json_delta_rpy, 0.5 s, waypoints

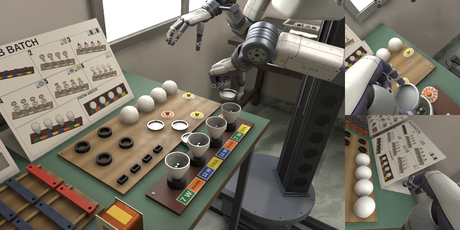R 449 30 988, 30 16 -94, 83 44 34, 96, tips 15 -12 123, 21 106 124, 4 106 125, -13 107 122, -28 104 102. L 329 307 949, -12 -13 -98, -64 77 -2, 31, tips 15 -14 124, 15 -75 125, 6 -45 65, -10 -41 58, -22 -41 52. Base. Camera 489 1061 1358, 0 -84 -55, -100 -1 1

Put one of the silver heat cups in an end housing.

{"right": {"position": {"x": 0.2, "y": 0.0, "z": -0.3}, "rotation": {"roll": -0.1, "pitch": 0.0, "yaw": 0.0}, "thumb": {"thumb_x": 0.0, "thumb_y": 0.1, "thumb_z": 0.0}}, "left": {"position": {"x": -4.3, "y": 19.6, "z": -2.8}, "rotation": {"roll": 0.2, "pitch": 0.3, "yaw": -0.1}, "grip": 0.17, "thumb": {"thumb_x": 0.3, "thumb_y": -7.9, "thumb_z": -0.8}, "index": {"index_x": 0.0, "index_y": 6.5, "index_z": -1.0}, "middle": {"middle_x": 0.0, "middle_y": -0.1, "middle_z": 0.0}, "ring": {"ring_x": -0.1, "ring_y": -0.1, "ring_z": -0.1}, "little": {"little_x": 0.7, "little_y": 0.8, "little_z": 0.4}}, "base": {"forward": 0.7, "left": -0.6, "turn_left": 0.0}}
